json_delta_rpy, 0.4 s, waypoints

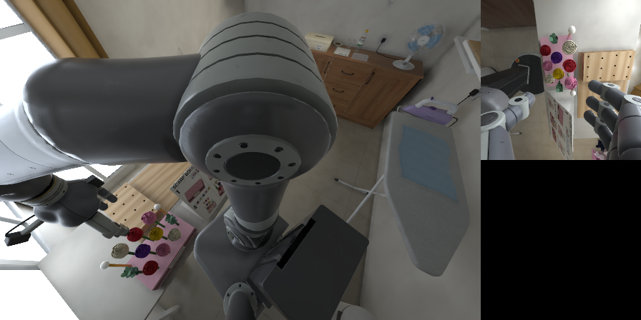R 340 281 1226, 0 0 -100, 99 14 0, 89, tips 0 -58 176, 30 55 178, 0 55 178, -30 55 178. Base. Camera -9 106 1695, 41 -40 -82, -70 -71 0

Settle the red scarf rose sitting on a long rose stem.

{"done": true}
